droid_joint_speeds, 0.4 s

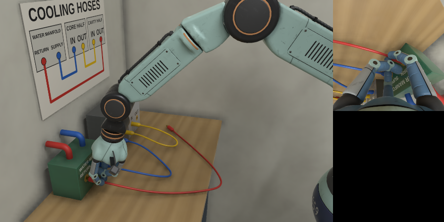R joints 1 48 78 -3 33 9, 645 -24 56, 24 -4 -97, 96 -13 24, 11, tips 0 23 116, 7 3 146, -9 3 146. Torso joints 280. Base. Camera 401 604 565, 10 -90 -41, -99 -11 0

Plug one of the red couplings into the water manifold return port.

[0.01, 0.08, -0.18, 0.01, 0.10, -0.02, 0.94, 0.000, 0.000, -0.004, -0.004, 0.002, -0.003, 0.039, -0.003, -0.024, 0.000, 0.000, 0.000, 0.000]
